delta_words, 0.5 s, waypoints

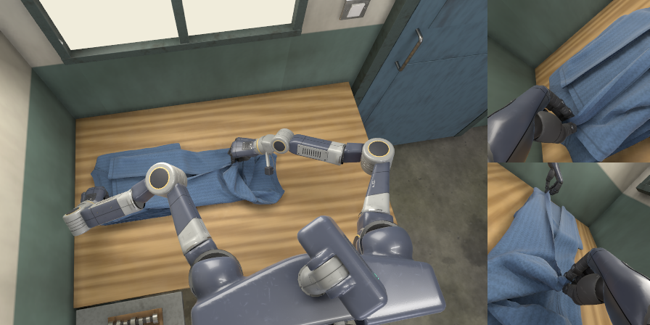R -10 1240 531, -24 97 2, -97 -24 11, 0, tips 13 44 124, 22 54 127, 3 46 124, -12 47 122, -28 48 109. L -473 1242 359, 0 100 -1, 17 -1 -98, 0, tips 14 -41 125, 19 -55 126, 4 -56 126, -12 -48 122, -28 -50 109. Base. Camera 1314, 1 92 39, 100 -2 0

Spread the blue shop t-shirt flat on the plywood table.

R left 1 down 17 away 10 cw 1 tipright 2t508535480i496474488m502492495 L down 7 away 2 tipaway 0 close 1t506461479i500522490m501511495r500500500l500499499 B500500500
